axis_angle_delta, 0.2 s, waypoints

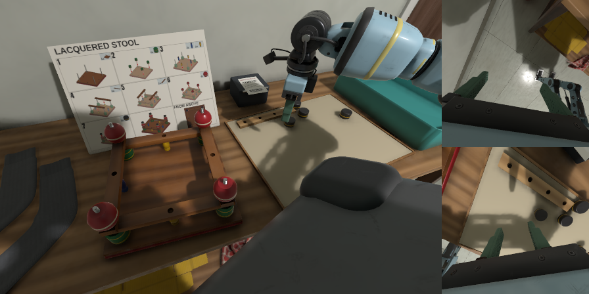R 436 -497 114, -1 0 -100, 46 -89 -1, 52. L 303 548 156, 0 0 -100, 0 -100 0, 110. Base. Head -39 47. Camera 191 -50 467, 53 -43 -73, -63 -78 0

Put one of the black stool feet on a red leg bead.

right position: 1.2 -4.1 -1.6; rotation: -0.08 -0.09 0.99 4.6
left position: 0.0 0.0 0.0
base: 0.0 0.0 0.0
head: 0.1 0.0
